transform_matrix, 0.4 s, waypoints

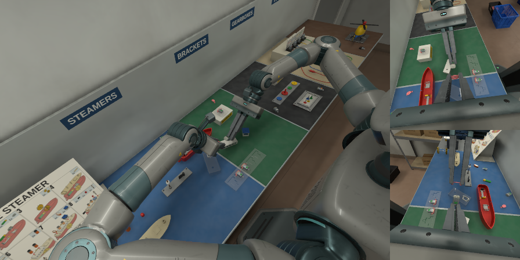R 477 -37 120, 0 70 -72, 100 -3 -4, 5. L 475 44 157, 1 -61 -79, -100 0 -2, 23. Base. Camera 173 387 786, 51 -40 -76, -70 -70 -11
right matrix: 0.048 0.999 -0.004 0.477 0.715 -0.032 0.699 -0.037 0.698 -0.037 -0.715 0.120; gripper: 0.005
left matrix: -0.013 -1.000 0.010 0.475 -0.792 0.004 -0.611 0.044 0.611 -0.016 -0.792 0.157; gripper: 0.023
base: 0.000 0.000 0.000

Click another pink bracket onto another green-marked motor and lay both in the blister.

right matrix: 0.010 1.000 -0.003 0.475 0.706 -0.005 0.708 -0.022 0.708 -0.009 -0.706 0.121; gripper: 0.000
left matrix: 0.001 -1.000 0.007 0.474 -0.791 -0.005 -0.612 0.036 0.612 -0.005 -0.791 0.151; gripper: 0.000
base: 0.001 0.000 0.000
